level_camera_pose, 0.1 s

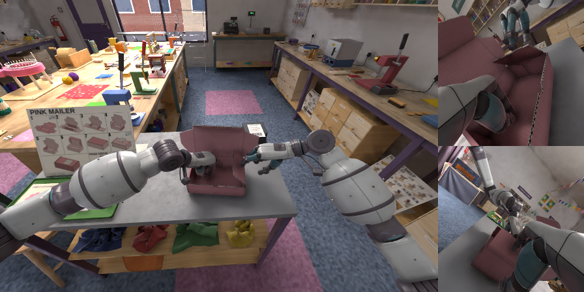R 135 505 433, -44 88 14, -89 -45 5, 44, tips 22 13 153, 21 101 155, 8 54 93. L -50 582 460, 6 99 13, -78 13 -61, 0, tips 19 -53 151, 25 -65 155, 9 -56 79. Base. Head 0 42. Camera 605, 0 67 75, 100 0 0
R534626358456588514411455505044t500500500i500500500m500500500 L488646365506599513422513439000t500500500i500500500m500500500 B500500500 E500500

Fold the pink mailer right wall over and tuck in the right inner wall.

R530629359449584519415448505032t500510500i500495500m500501499 L488652366506599512422513439000t507472487i506533484
